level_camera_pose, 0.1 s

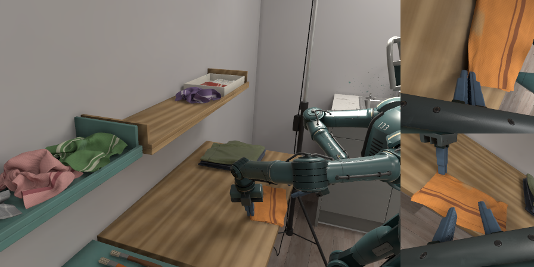R 358 622 1125, -86 48 17, -15 -54 83, 40. L 192 684 1062, 23 95 21, 95 -17 -25, 3. Base. Camera 1509, 0 33 94, 100 -1 0
R589655531414548517485446583040 L548671516523595521595483475003 B500500500

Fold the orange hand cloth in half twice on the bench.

R590658527411542519484434573040 L548671516523595521595483475005
